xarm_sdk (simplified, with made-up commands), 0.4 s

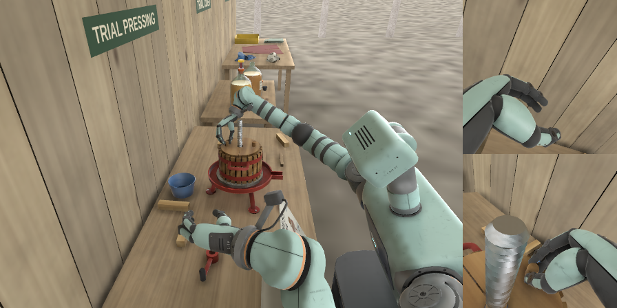R 609 -496 255, -13 42 -90, 96 29 0, 9, tips 13 29 104, 20 51 105, 5 50 105. L 571 183 441, 32 -90 -29, -94 -34 0, 34, tips 13 -15 105, 20 -62 105, 6 -63 105. Base. Camera 469 615 816, 10 -87 -48, -99 -10 -2
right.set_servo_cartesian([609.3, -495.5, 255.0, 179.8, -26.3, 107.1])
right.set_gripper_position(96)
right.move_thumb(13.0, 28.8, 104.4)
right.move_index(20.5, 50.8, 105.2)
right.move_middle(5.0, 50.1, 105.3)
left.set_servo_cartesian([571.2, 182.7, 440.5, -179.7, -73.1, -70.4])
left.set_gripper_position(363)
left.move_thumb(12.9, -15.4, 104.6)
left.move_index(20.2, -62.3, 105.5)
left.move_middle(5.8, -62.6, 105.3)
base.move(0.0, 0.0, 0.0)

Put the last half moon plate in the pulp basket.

right.set_servo_cartesian([609.5, -495.2, 256.2, 179.9, -26.3, 107.1])
right.set_gripper_position(135)
right.move_thumb(13.0, 26.1, 104.6)
right.move_index(20.0, 53.3, 105.1)
right.move_middle(4.9, 52.1, 105.1)
left.set_servo_cartesian([571.4, 182.9, 440.2, -179.6, -73.1, -70.6])
left.move_thumb(13.0, -15.5, 104.6)
left.move_index(20.4, -62.6, 105.6)
left.move_middle(5.8, -62.5, 105.4)
base.move(0.1, 0.1, 0.0)
